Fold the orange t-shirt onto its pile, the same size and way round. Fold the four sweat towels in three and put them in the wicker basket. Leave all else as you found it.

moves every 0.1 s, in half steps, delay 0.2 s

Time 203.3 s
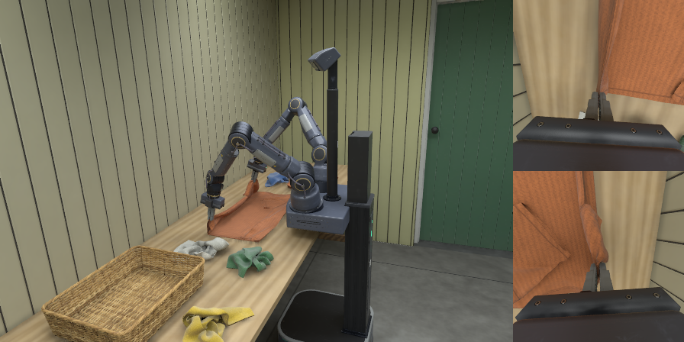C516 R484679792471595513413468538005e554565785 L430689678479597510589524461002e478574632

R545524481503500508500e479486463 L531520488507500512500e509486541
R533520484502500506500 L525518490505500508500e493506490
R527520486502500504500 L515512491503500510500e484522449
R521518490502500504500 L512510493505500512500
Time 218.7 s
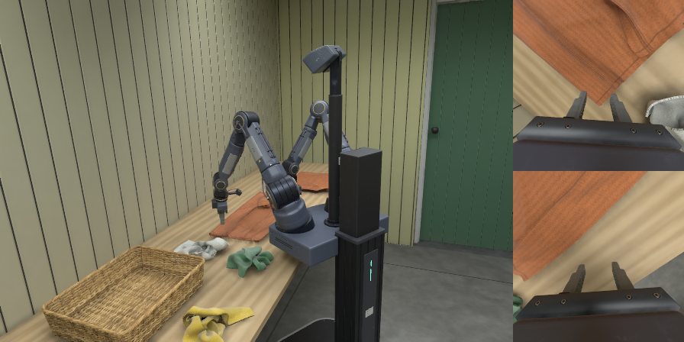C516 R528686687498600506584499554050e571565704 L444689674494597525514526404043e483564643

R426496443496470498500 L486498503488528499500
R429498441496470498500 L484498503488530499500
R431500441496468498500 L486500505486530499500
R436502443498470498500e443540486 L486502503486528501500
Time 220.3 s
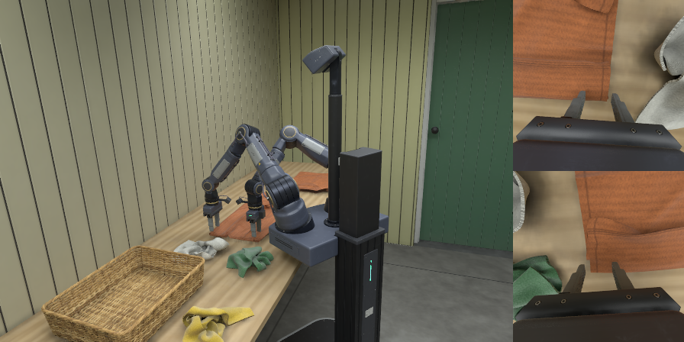C516 R487700653500600500540500591050e533592693 L434700675500600500460500409048e483582661

hold
hold
L504498500
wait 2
L502498500
hold
R500504498502500500500 L500504498502500500500
R498514494508500497500 L498512494508500497500
R495520490512500495500 L495520488512500495500
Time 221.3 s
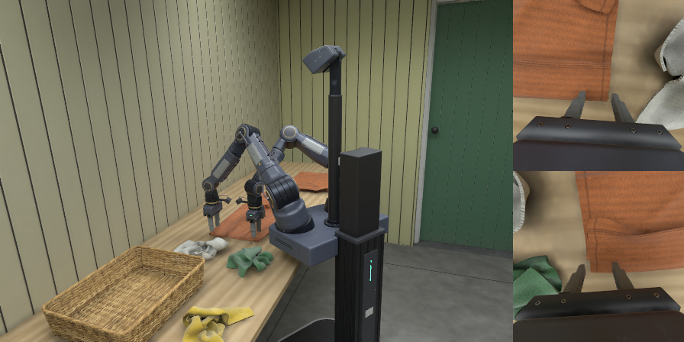C516 R486700653500600500540500591050e533592693 L434700676500600500460500408048e483581661

R493522486514500495500 L495522486514500493500
R493518490512500495500 L497516490512500495500
hold
L502500500
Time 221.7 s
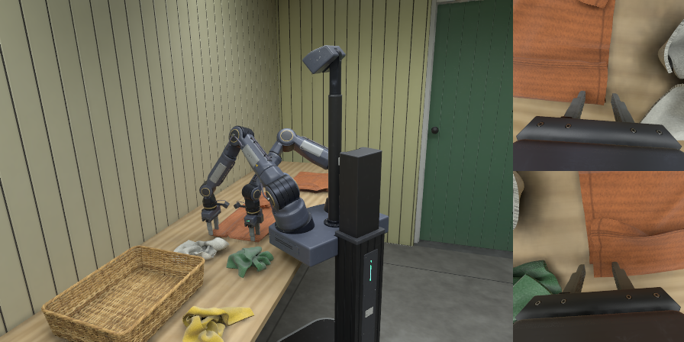C516 R485704652503600508540491591050e529594687 L433704673504600508460509409048e476582657

hold
hold
R502500500 L502500500
R502502500
R504504500 L504502500
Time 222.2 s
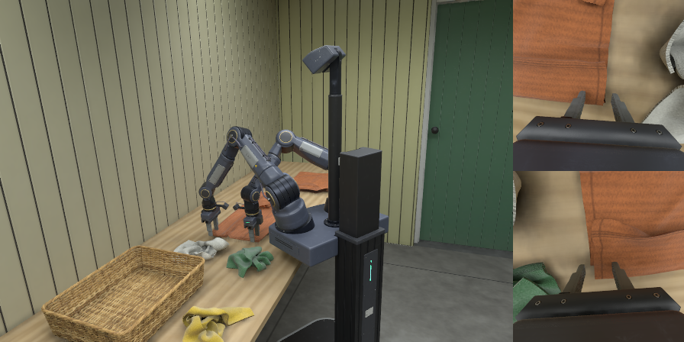C516 R485705652504599510540489591050e527595684 L433705673504599509460510409048e474582655

R502504500 L504504500
R502506500 L502504500
R502506500 L502504500
R504506500 L502504500
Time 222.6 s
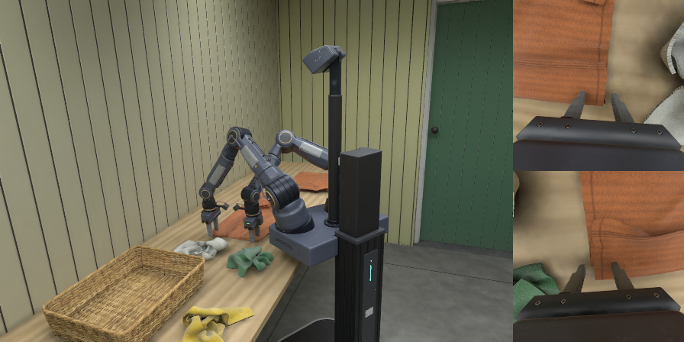C516 R485706652504599510540489591050e527596684 L433705673504599509460510409048e474583656

R504504500 L502504500
R504504500 L502502500
R502504500 L502502500
R502506502 L502504500
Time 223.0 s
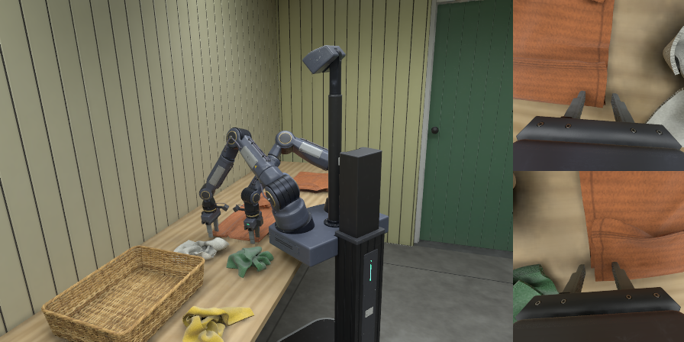C516 R485707652504599510540490591050e527596684 L433707674504599509460510409048e473584656

R502506502 L502504500
R504506502 L502504500
hold
hold
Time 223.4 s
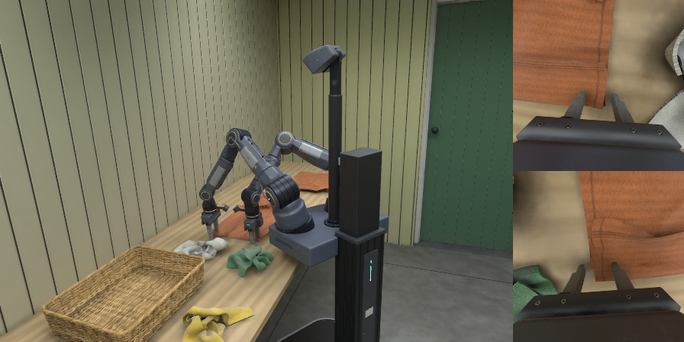C516 R485708652504599509540490591050e527597684 L433707674504599509460510409048e473584656

hold
R504504502502500500492 L504504502502500500493
R504504506 L504502504
R507502508502500500486 L507502508502500500487
R507502512 L507502510
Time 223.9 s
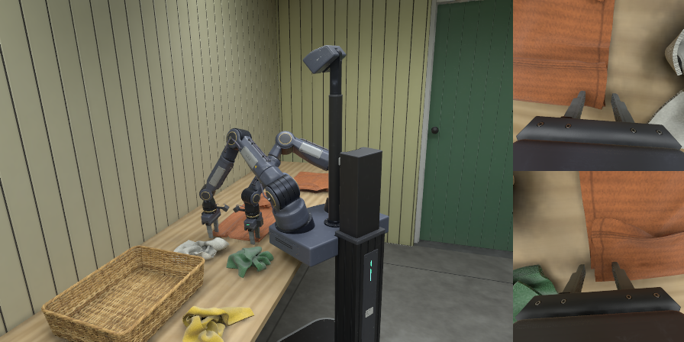C516 R485708652504600509540490591050e527597685 L433708674504599509460510409049e473584656

R507500510500500500490 L507500510500500500487
R507502510500500500490 L507500508
R506502506500500500495 L506500506500500500491
R507502508 L507500508
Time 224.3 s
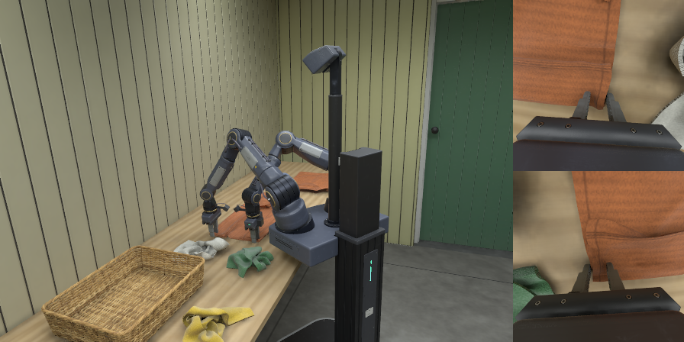C516 R485708653504600509540490591027e527597686 L433708675504599509460510409030e474585657

R507502508500500500492 L507502508500500500494
R507502508 L507502508
R507502508500500500493 L507502508500500500492
R507502512500500498493 L509500509500500500492
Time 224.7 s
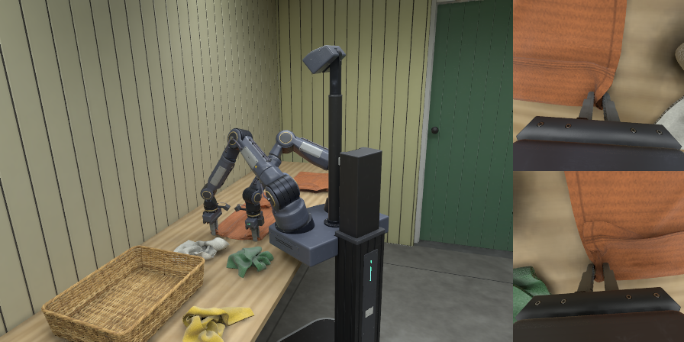C516 R486708655504600509540490591015e528596686 L434708677504599510460511409016e475585658

R507502510 L507502508
R506502506500500500500
hold
R504504502
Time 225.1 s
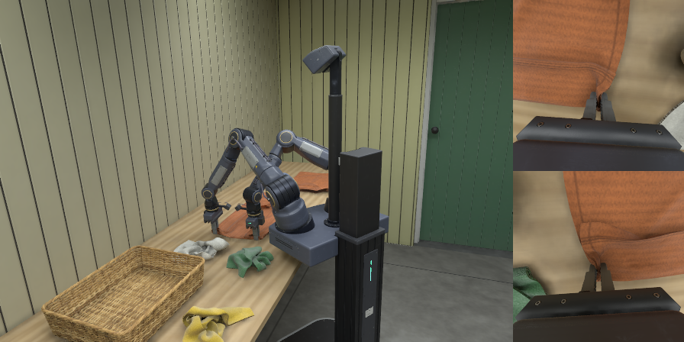C516 R487708656504600509540490591008e529596688 L435707678504599510460511409008e476585659

hold
hold
L502504500
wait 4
R504502502 L504502502
R506496506 L506496506
R509486509 L509486509498502502500
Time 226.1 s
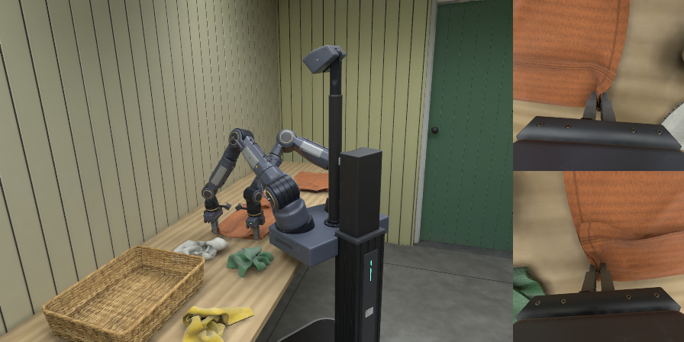C516 R487708657504600509540490591008e529596688 L435707679504599510460511409008e476585659

R511472515498500500500 L511472517496502502500
R511458519496500502500 L514460525494500502500
R514452523494502504495 L516454529494500502500
R514452527492502505500 L516454529494500504495
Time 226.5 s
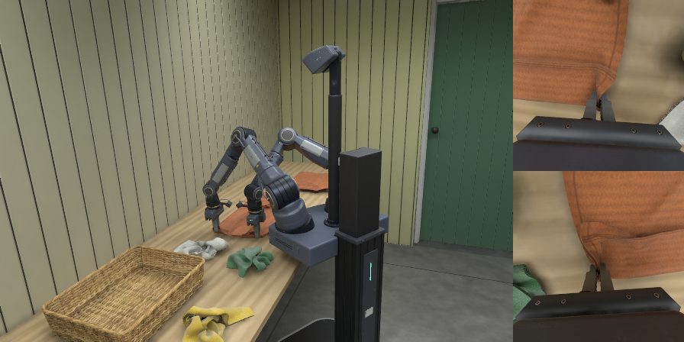C516 R488704659504600508540491591006e531593689 L436704681504600508459509409007e479584660

R514452529492500505500 L516454529494500504500
R514454527492498507500 L516454531494500504500
R514454529493498509500 L516454533496500504500
R514454531493500509500 L516454531496500504500
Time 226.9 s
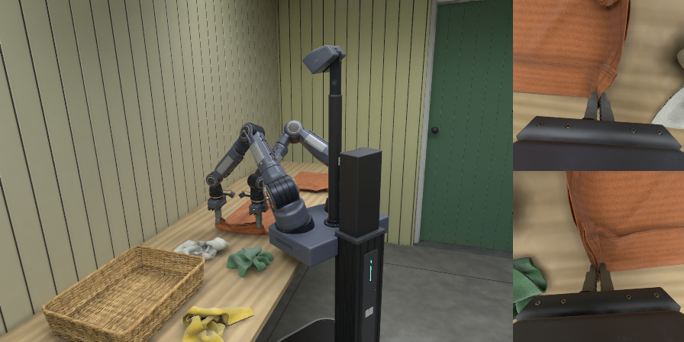C516 R490694665500600503541497591004e539586697 L439695688501600504459504409004e488581662

R514456529492500507500e551480540 L516456531494500504500e549502518
R516456529492500507500 L516456531494500504500e552506520
R516456533492500507500 L518456533494500506500e543504515
R516456533492500507500 L516456531494500506500e535500507
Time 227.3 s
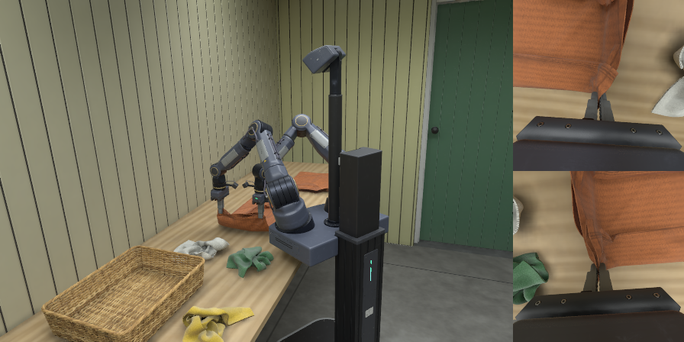C516 R493685671495600498540504592004e549580704 L442686694498600500459499409004e497579664

R516458533492500507500 L516458531494500504500e535508511
R518458533492500507500 L516458533496500504500e539516517
R516466531492500507500 L514462531496500504500
R514470527494500506500 L512468525496500504500
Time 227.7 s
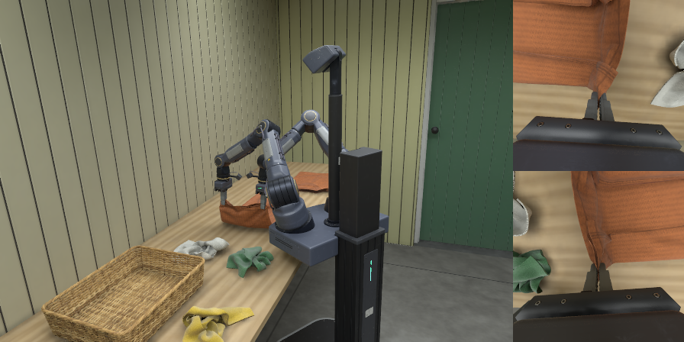C516 R496676678489599492540511591004e561577710 L445677701494600496459494409004e506579667

R509478519496500504500 L509476517
R507484512496498502500 L507484512498500502500
L504490504
hold
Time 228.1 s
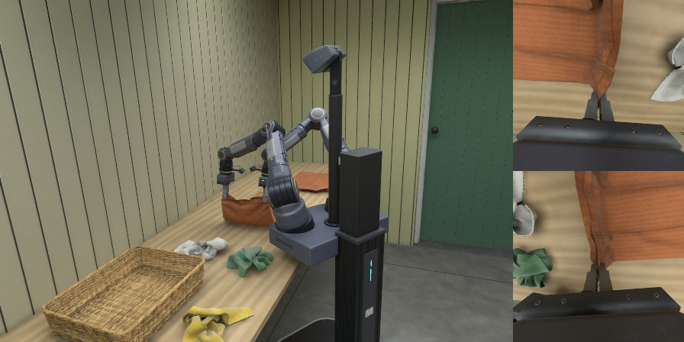C516 R499671683486598489539516591004e571574714 L448671706492600495460492409004e512581668

hold
R502498498 L500500498
hold
hold
L500500498
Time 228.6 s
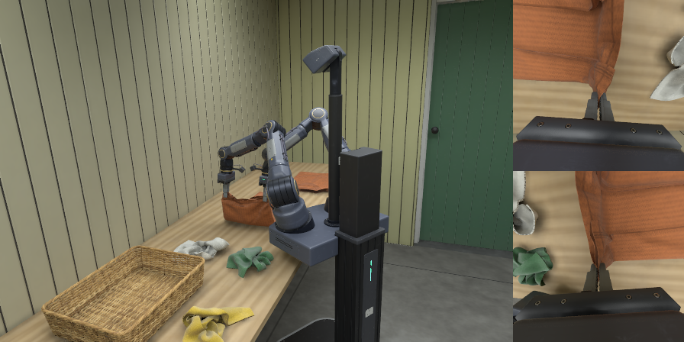C516 R499670684486598488538517591004e572575715 L448670707491599494460491409004e512581668

hold
L500500498
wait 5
B501499500
B504494500
B509485500
R502500502 B515475500
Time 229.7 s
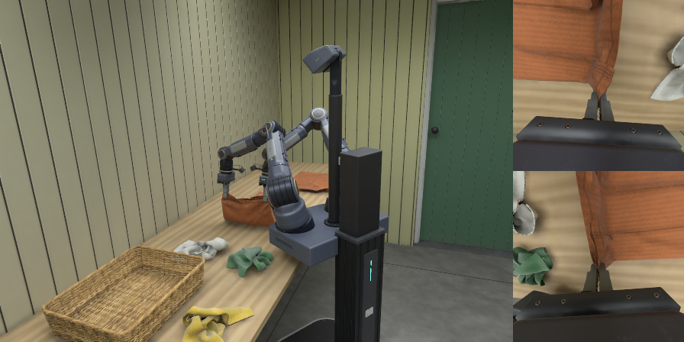C516 R499670684486598488538517591004e572574715 L448670707491599494460491409004e512581669

B521465500
B526458500
B530450500
B533446499
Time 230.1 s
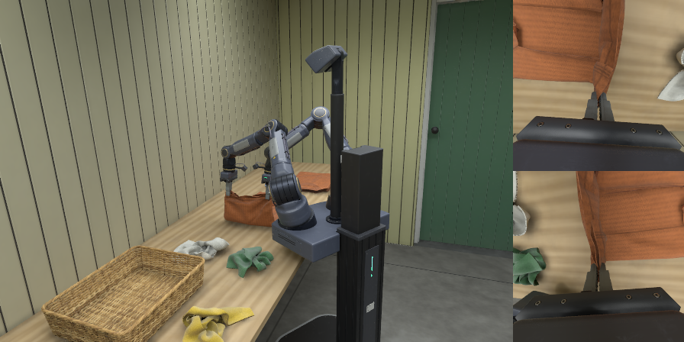C516 R503670694486598488539517591004e576575725 L452671716491599494460491409004e516581679

B535443499
B536441500
B536440500
B536442500
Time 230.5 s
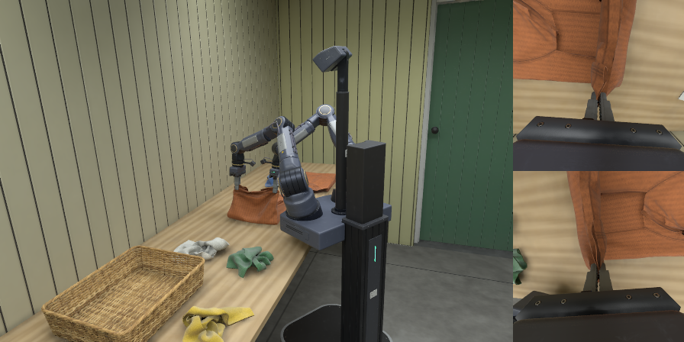C516 R514670717486598488539517591004e587575748 L463670740491599494459491409004e527581702

B534446499
B531450500
B526456500
B522463500
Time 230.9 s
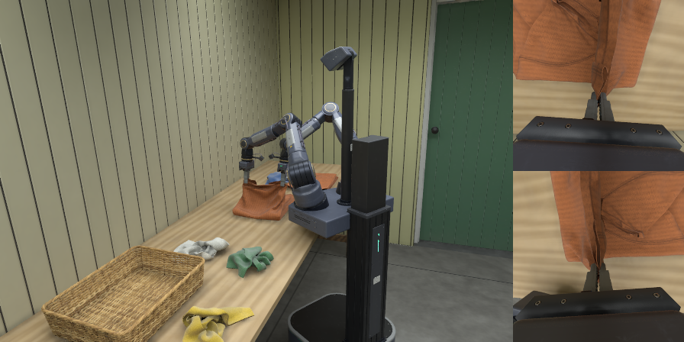C516 R526670743486598488539517591004e599575774 L475670766491599494459491409004e539581728

B517472499
B511481500
hold
hold
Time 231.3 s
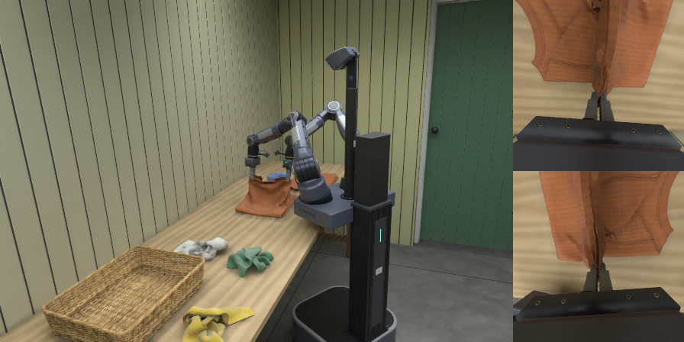C516 R534670760486598488539517591004e606574790 L483670783491599494459491409004e547581744

hold
hold
hold
hold
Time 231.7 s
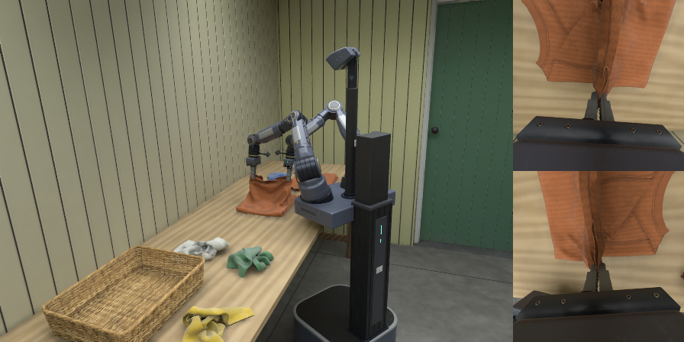C516 R535670761486598488539517591004e607574792 L483670784491599494460491409004e548581746

hold
hold
hold
hold
hold
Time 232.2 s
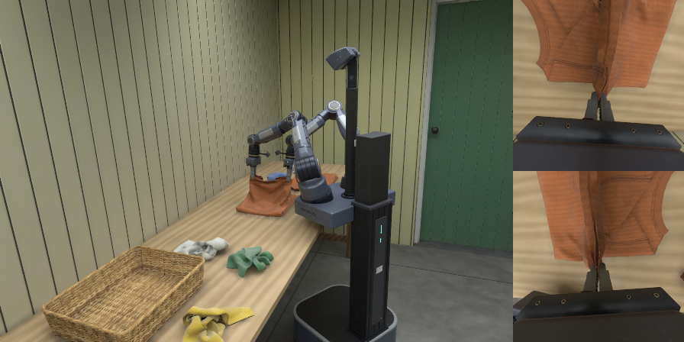C516 R535670762486598488539517591004e607575792 L483670785491599494459491409004e547581746

hold
R502504504498500502500 L502504502498500502500
R505510508496500502500 L505510508
R507520514494498504500 L507518516496500504500
R509526519492498507500 L507524520494498506500
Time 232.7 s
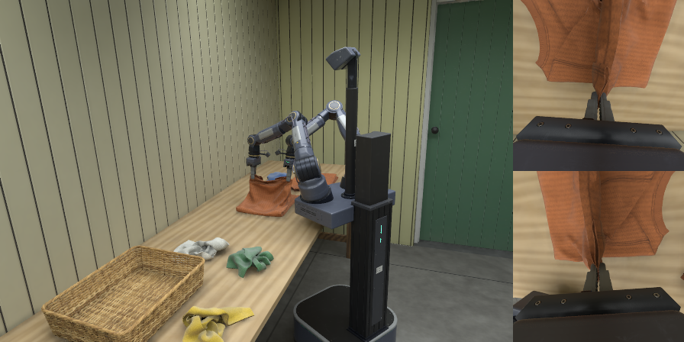C516 R535671762485598487539518591004e608575793 L483671785490599493460490409004e548581747

R510528523490498507500 L510528521493498509500
R510530523490500507500 L510530523493498509500
R510530523491500509500 L510530523492498507500e514550525
R510530523493498509500 L510530521494498506500e516556527
